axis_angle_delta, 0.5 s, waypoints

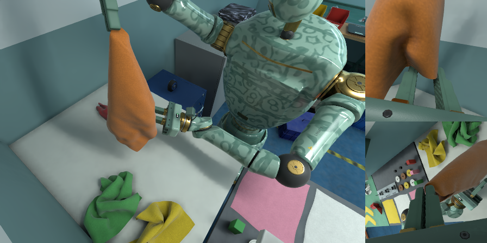R 615 -182 1267, 32 52 -79, -1 -84 -55, 2. L 588 -188 992, 62 -72 31, -75 -66 0, 23. Base. Camera 761 140 1405, -45 -41 -79, -71 71 4

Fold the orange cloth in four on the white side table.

right position: 0.0 0.0 0.0; gripper: 0.3
left position: 0.1 -0.2 0.1; rotation: -0.98 0.10 0.14 0.2; gripper: 2.1
base: 0.0 0.0 0.0
